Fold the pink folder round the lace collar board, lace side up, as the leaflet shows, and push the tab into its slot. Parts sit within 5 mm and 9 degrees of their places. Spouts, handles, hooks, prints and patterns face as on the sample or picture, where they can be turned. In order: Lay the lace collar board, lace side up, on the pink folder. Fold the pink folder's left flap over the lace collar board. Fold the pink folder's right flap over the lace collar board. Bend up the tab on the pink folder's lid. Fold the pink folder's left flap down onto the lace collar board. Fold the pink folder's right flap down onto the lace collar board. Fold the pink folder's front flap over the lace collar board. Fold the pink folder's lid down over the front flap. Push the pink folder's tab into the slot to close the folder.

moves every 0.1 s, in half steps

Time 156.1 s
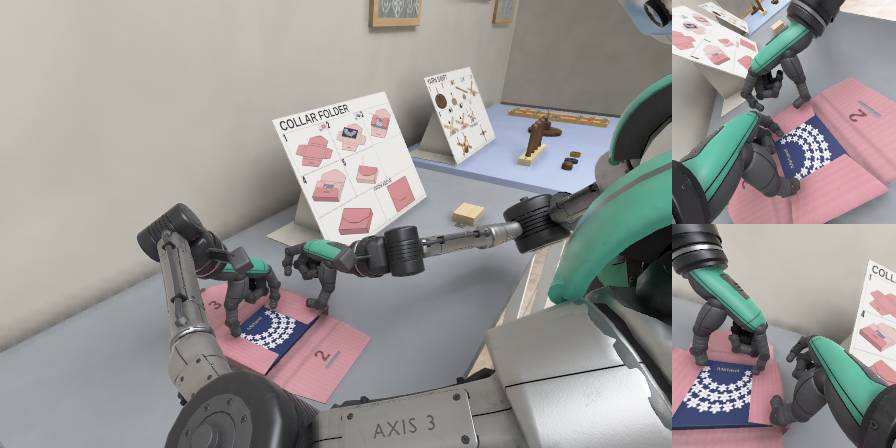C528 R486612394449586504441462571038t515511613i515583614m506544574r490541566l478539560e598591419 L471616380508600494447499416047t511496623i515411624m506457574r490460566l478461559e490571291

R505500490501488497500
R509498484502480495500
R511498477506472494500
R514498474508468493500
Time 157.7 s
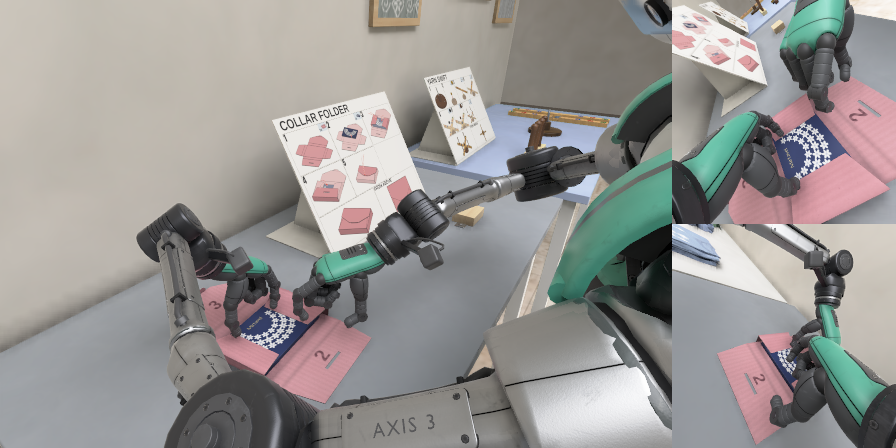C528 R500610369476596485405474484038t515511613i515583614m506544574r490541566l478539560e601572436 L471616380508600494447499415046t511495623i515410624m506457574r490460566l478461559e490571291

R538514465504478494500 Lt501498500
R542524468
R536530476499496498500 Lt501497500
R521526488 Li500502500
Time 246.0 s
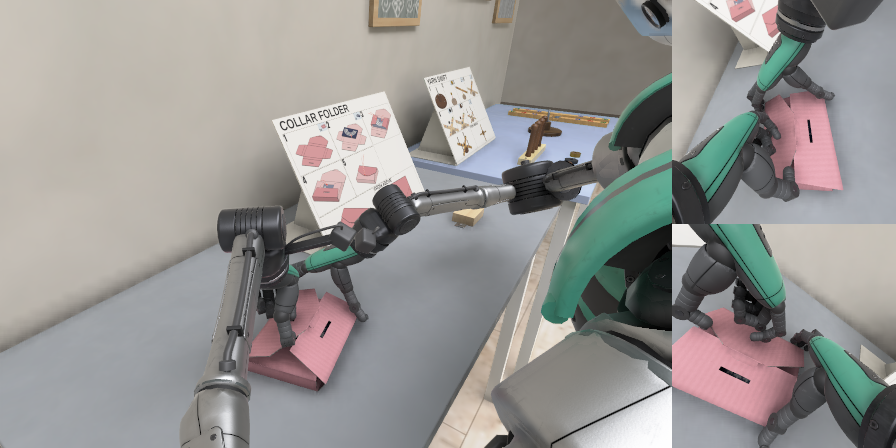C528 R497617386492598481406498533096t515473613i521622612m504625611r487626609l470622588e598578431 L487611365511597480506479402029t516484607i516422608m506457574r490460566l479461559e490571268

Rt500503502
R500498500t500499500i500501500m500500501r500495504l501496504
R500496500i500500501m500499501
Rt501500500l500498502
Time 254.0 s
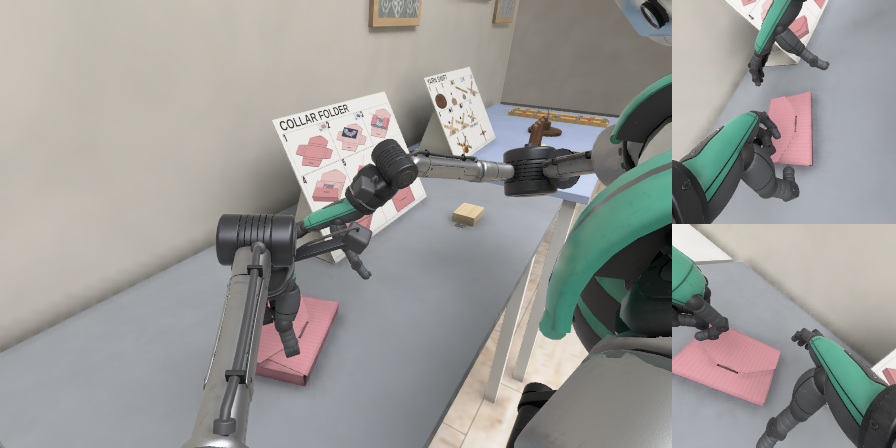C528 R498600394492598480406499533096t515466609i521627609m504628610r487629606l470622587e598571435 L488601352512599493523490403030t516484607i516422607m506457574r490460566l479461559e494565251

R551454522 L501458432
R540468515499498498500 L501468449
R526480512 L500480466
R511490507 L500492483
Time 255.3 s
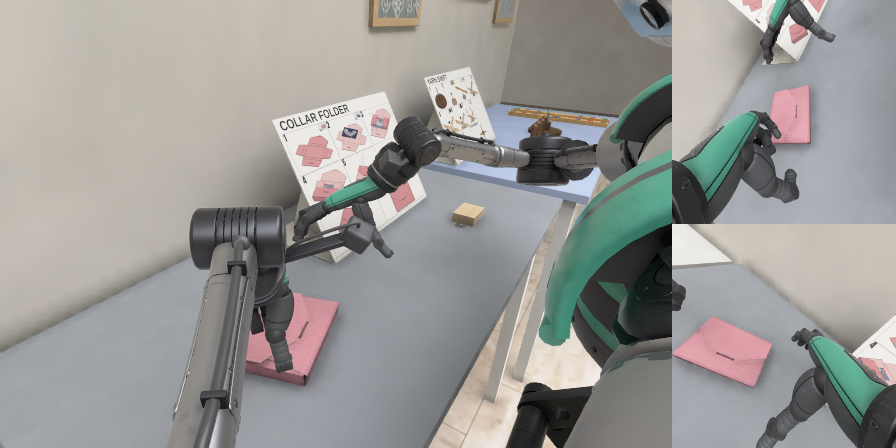C528 R505594397493598480405500532096t515466609i521627609m504628610r487629606l470622587e605567440 L487595341512599493522490403038t516489614i515416617m506457574r490460566l479461559e499553238

L482486479t498512511i500489509
L484488480t503508505
L488492485t501503501
L494496494t500502500i500499500
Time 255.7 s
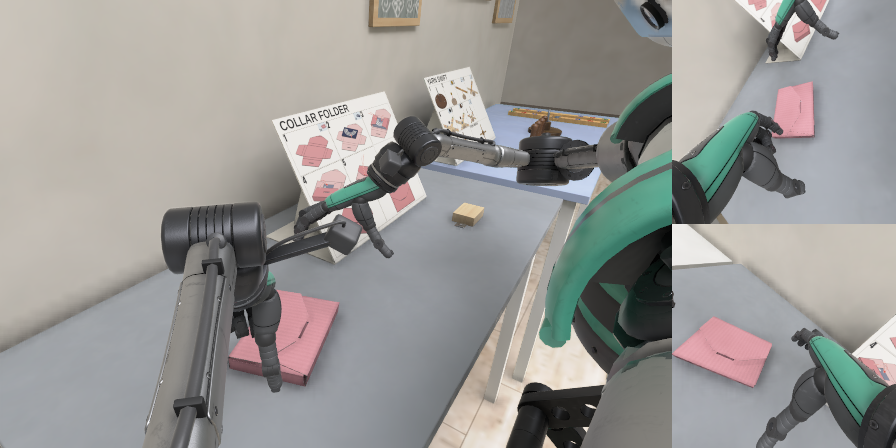C528 R505594397493598480405500532096t515466609i521627609m504628610r487629606l470622587e605567440 L484592337512599493522490403056t517501625i515405626m506457574r490460566l479461559e500549235

hold
L500498500
hold
hold
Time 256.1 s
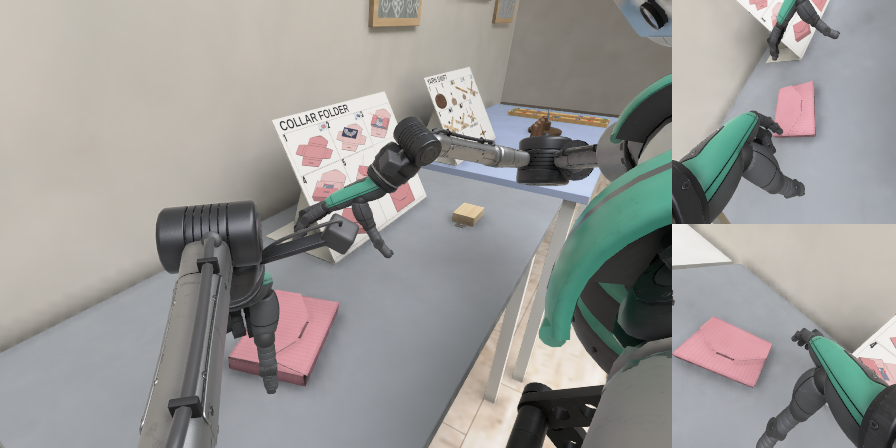C528 R505594397493598480405500532096t515466609i521627609m504628610r487629606l470622587e605567440 L483592337512599493522490403057t515503625i515404625m506457574r490460566l479461559e500549235

hold
hold
hold
hold
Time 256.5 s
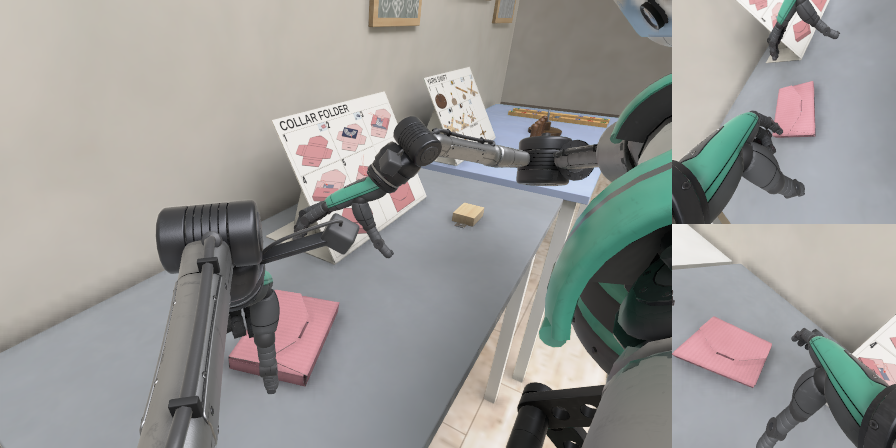C528 R505594397493598480405500532096t515466609i521627609m504628610r487629606l470622587e605567440 L483592337512599492522490403057t515503625i515404625m506457574r490460566l479461559e500549235

done
